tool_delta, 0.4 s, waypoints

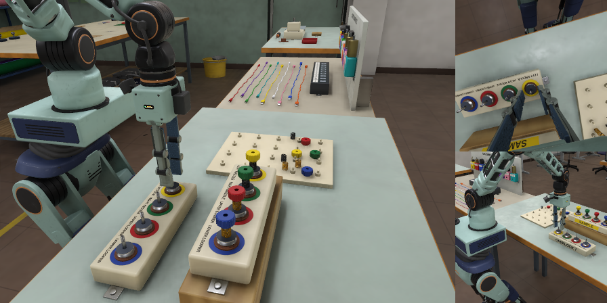R -127 333 573, 0 100 0, 26 0 96, 36. Base. Camera 1277, -2 46 89, 100 3 0

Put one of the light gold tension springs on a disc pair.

R460533450499500500488 B500500500
